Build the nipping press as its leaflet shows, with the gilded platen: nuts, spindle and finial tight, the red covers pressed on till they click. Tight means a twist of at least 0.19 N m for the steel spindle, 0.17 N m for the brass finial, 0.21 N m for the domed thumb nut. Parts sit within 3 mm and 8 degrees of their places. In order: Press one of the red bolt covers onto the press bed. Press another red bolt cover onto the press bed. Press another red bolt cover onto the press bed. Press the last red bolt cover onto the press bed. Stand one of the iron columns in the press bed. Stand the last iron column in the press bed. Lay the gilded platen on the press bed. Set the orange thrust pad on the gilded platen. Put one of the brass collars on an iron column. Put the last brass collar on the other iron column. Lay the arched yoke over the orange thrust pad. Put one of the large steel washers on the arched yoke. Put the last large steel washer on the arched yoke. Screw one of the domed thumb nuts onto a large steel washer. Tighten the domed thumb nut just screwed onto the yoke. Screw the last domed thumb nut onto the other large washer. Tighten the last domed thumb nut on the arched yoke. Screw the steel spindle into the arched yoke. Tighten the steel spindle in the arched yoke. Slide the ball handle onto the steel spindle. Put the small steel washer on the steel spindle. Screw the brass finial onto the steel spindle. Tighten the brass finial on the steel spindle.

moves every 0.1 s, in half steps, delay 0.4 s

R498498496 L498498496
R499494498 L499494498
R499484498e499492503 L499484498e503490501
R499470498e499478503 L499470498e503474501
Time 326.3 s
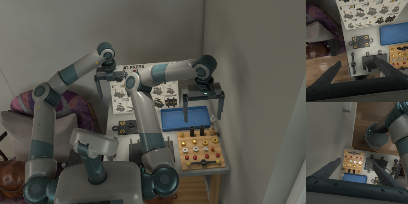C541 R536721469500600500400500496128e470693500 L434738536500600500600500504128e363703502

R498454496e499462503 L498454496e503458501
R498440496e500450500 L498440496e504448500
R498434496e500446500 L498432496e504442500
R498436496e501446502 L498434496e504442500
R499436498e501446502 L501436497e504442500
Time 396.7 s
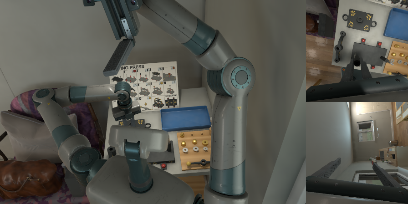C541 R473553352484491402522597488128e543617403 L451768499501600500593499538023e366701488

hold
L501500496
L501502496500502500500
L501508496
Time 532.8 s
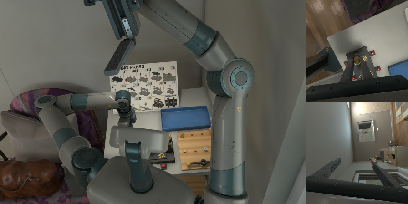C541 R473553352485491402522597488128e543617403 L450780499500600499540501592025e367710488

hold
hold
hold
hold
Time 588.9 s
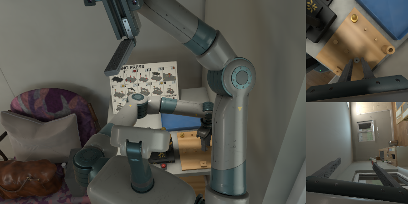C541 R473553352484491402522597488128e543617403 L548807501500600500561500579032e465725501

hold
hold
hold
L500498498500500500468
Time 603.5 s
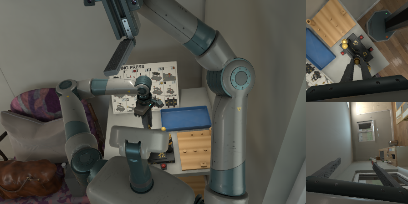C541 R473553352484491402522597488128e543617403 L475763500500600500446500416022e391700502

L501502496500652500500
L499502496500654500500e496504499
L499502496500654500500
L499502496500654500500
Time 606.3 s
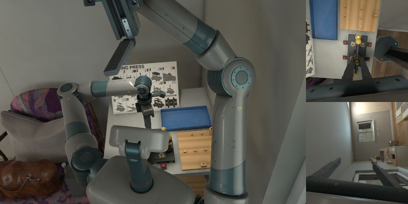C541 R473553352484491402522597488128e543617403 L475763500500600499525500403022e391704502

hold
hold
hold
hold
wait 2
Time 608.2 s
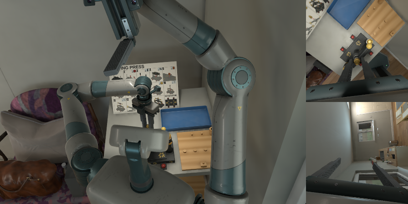C541 R473553352484491402522597488128e543617403 L475763500500600499585500447032e391704502

L500496498500348500500
L502496498500348500500
L502496498500348500500e502494500
L502496498500348500500
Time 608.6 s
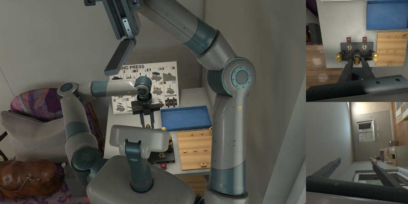C541 R473553353484491402522597488128e543617403 L475763500500600499596500527032e391704502

L501498496500348502500
L499498496500348502500e500492500
L501498496500348502500
L502496498502348500500
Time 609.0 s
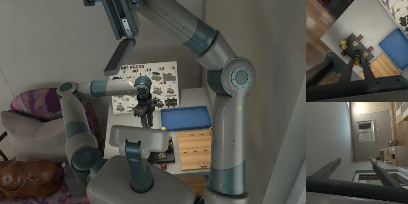C541 R473553352484491402522597488128e543617403 L475763500500600499545500589032e391703502

L502496498502348500500
L502496498502348500500
L500496498500348500500e502494500
L501498496500348500500
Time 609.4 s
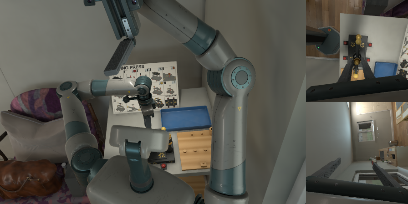C541 R473553352484491402522597488128e543617403 L475763500500600499464500593032e391702502

L501498496500348500500
L501498496500348500500
L500496498500348500500e502494500
L500496498500348500500
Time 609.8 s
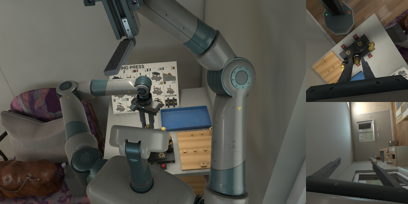C541 R473553352484491402522597488128e543617403 L475763500500600500407500536032e391702502

L500496498500354500500
L501498496500394500500
L501498496500438502500
hold
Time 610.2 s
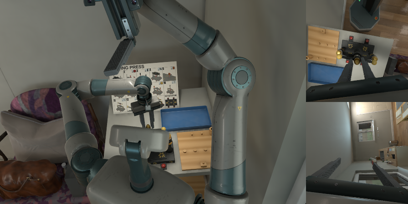C541 R473553352484491402522597488128e543617403 L475763500500600500411500455032e391701502

hold
L502496498500498500500
hold
L502496498500504500468
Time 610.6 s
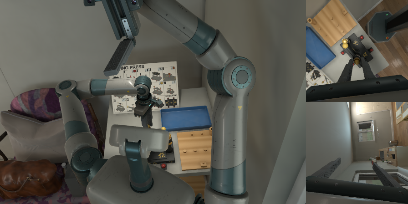C541 R473553352484491402522597488128e543617403 L475763500500600500456500410032e390700501

L500498498500522500500e502496500
L500498498500548500500
L502498498500584500500
L502498498500616500500
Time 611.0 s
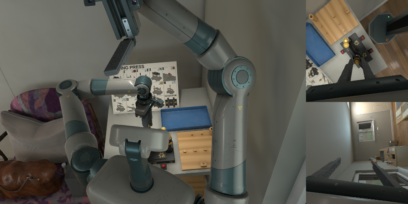C541 R473553352484491402522597488128e543617403 L475762500500600500459500409032e391700502

L502498498500638500500e498502500
L502498498500648500500
L502498498500650500500
L502498498500652500500
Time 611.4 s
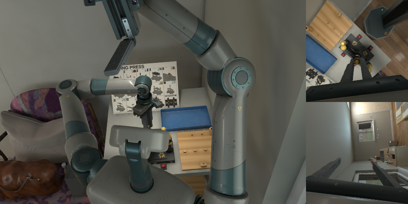C541 R473553352484492402522597488128e543617403 L475762500500600500435499424023e391700502

L502498498500652500500
L500498498500652500500e496502499
L500498498500652500500
L500498498500652500500
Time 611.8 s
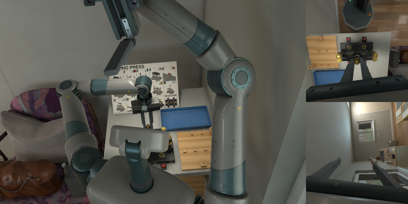C541 R473553352484491402522597488128e543617403 L475762500500600500400500494022e391700502

L500498498500654500500
L502498498500654500500e498504500
L502498498500652500500
L502498498500652500500
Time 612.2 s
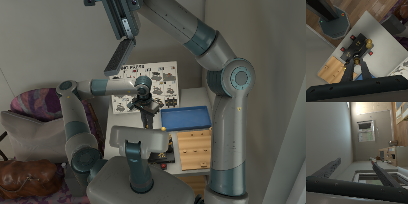C541 R473553352484492402522597488128e543617403 L475762500500600500429500570022e391701502

L502498498500652500500
L500498498500652500500e502502500
L500498498500652500500
L500500498500654500500
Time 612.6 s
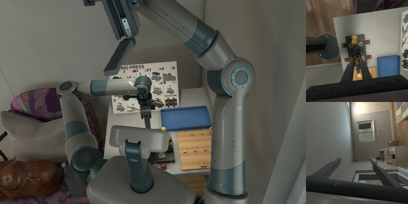C541 R473553352484491402522597488128e543617403 L475762500500600500505500600022e391702502

L500500498500654500500
L500500498500652500500
L502500498500652500500e500502500
L502500498500652500500
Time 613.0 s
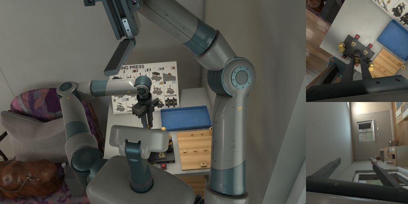C541 R473553352484491402522597488128e543617403 L475763500500600500577500564022e391703502

L502500498500654500500
L502500498500654500500
L502500498502652500500
L502500498502644500500e500504502
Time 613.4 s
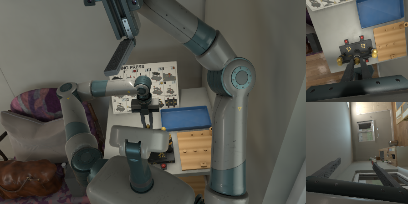C541 R473553352484492402522597488128e543617403 L475763500500600500599500485022e391704502

L502500498502606500500
L502500498500562500500
hold
hold
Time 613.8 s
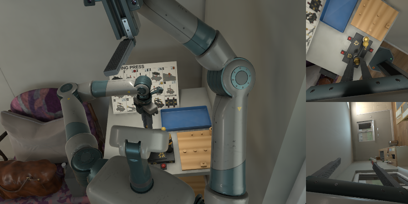C541 R473553352484492402522597488128e543617403 L475763500500600499555500416022e391705502

hold
hold
L502500498502478500510
L502500498502450500500
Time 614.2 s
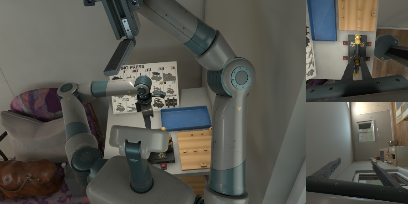C541 R473553352484492402522597488128e543617403 L475763500500600499522500402022e391705502

L499498496500412500500
L499496496500382500500e500496498
L501496496500362500500
L501498496500354500500
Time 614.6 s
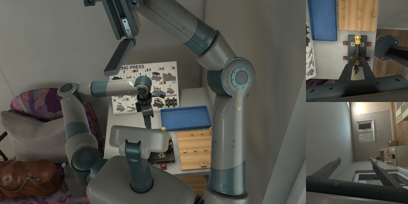C541 R473553353484491402522597488128e543617403 L475763501500600500530500405032e391705502

L501498496500350500500e502496500
L502498498500348500500
L502498498500346500500
L502498498500346500500e502492500
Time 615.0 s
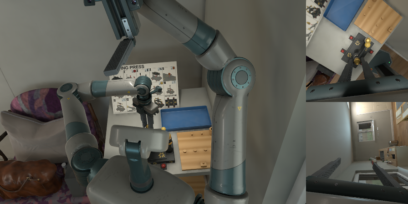C541 R473553352484491402522597488128e543617403 L475763500500600500578500437032e391704502

L501498496500348500500
L499496496500348500500
L499496496500348500500
L500498498500348500500
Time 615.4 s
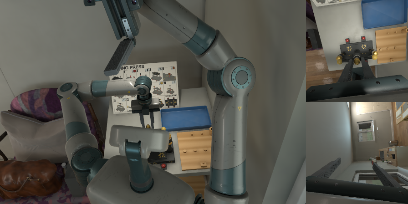C541 R473553352484491402522597488128e543617403 L475763500500600500599500516032e391704502

L502498498500348500500e500496500
L502498498500346500500
L502498498500346500500
L501498496500346500500e502496500
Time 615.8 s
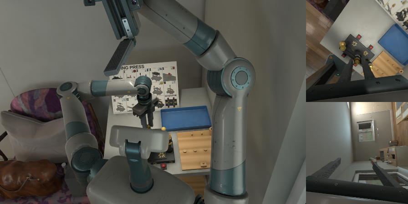C541 R473553352484492402522597488128e543617403 L475763500500600500554500584032e391703502

L501498496500348500500
L501498496500348502500
L500498498500348502500e500492500
L502498498500348502500
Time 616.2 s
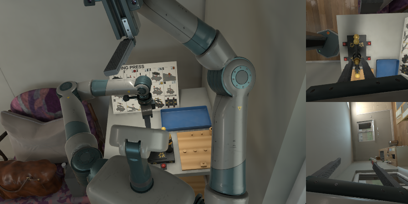C541 R473553352485491402522597488128e543617403 L475763500500600499474501596032e391702502

L502496498502348500500
L501498496502348500500
L499498496502346500500e498492498
L500498498500346500500
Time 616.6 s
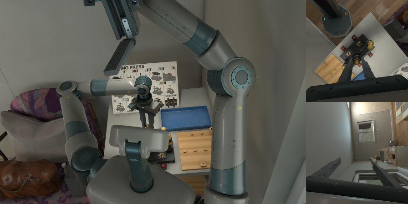C541 R473553352484491402522597488128e543617403 L475763500500600499411500545032e391702502

L500498498500346500500
L502496498500356500500
L502498498500394500500
hold
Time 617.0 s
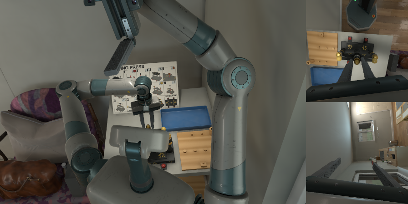C541 R473553352484491402522597488128e543617403 L475763500500600500411500454032e390700501

L501498496500474500500
hold
hold
hold
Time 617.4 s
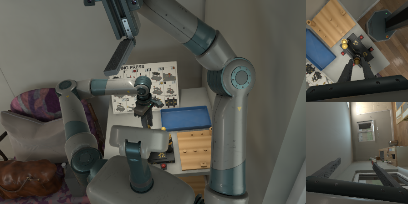C541 R473553352484491402522597488128e543617403 L475763500500600500454500411032e390700501

L502498498500522500468
L502498498500548500500
L502498498500586500500e504502501
L502498498500618500500
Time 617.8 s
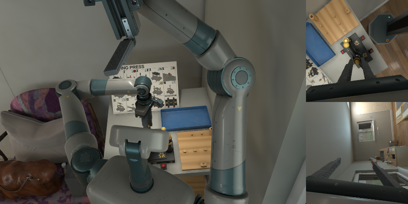C541 R473553352484491402522597488128e543617403 L475763500500600500460500408032e390700501

L502498498500638500500
L502498498500648500500e498504500
L500498498500650500500
L499498496502652500500
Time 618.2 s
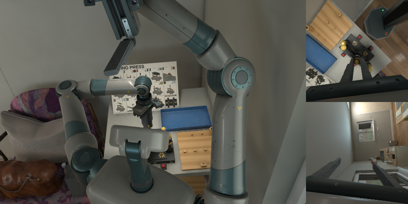C541 R473553352484491402522597488128e543617403 L475763500500600500435500424023e390701501

L501498496502652500500e500504500
L501498496502652500500
L501498496500652500500
L501498496500652500500e498506500
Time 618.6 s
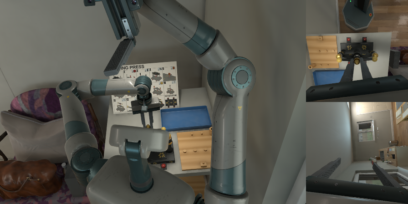C541 R473553352484491402522597488128e543617403 L475763500500600499400500494023e391701502

L499498496500654500500
L499498496500654500500
L499498496500654500500e502500500
L500498498500652500500
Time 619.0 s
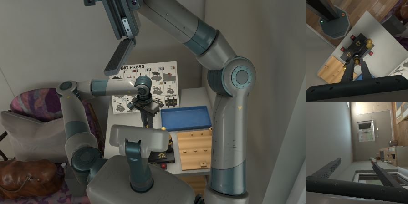C541 R473553352484491402522597488128e543617403 L475763500500600500428500570022e391702502

L500498498500652500500
L500498498500652500500
L500498498500652500500
L500498498500652500500e500504500
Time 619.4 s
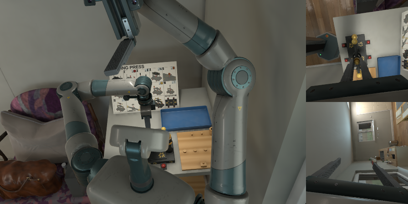C541 R473553352484491402522597488128e543617403 L475763500500600500504500600022e391703502

L500498498500652500500
L500498498500654500500
L500498498500654500500
L500498498500654500500e502502498
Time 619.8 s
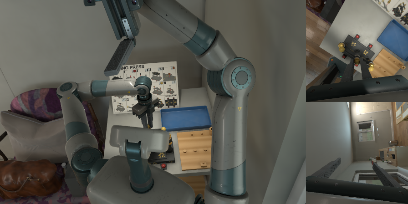C541 R473553352484492402522597488128e543617403 L475763500500600500577500564022e391703502

L502498498500652500500
L502498498500652500500
L502498498500652500500
L502498498500646500500e500504502
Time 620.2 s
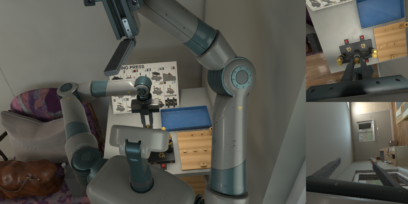C541 R473553352484491402522597488128e543617403 L475763500500600500599500485022e391704502

L502498498500606500500
L502498498500562500500
hold
hold
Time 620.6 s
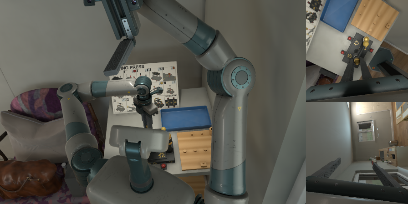C541 R473553352484491402522597488128e543617403 L475763500500600500555500417022e391705502

hold
hold
L502498498500478500510
L502498498500452500500
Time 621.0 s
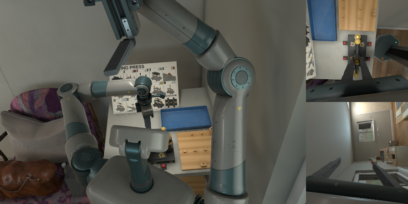C541 R473553352484491402522597488128e543617403 L475763500500600500522500402022e391705502

L502498498500416500500
L499498496500386500500e500498502
L499498496500368500500
L499498496500358500500
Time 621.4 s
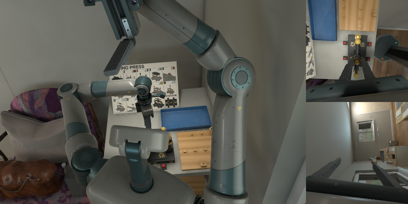C541 R473553352484491402522597488128e543617403 L475763500500600500527500404032e391705502

L501498496500356500500e500496498
L502498498500354500500
L502498498500354500500
L502498498500354500500e502494500
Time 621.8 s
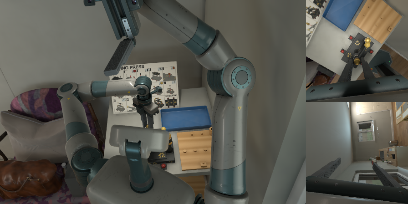C541 R473553352484491402522597488128e543617403 L475763500500600500583500444032e391705502

L501498496500354500500
L501498496500354500500
L499498496500354500500
L499498496500354500500e502496500
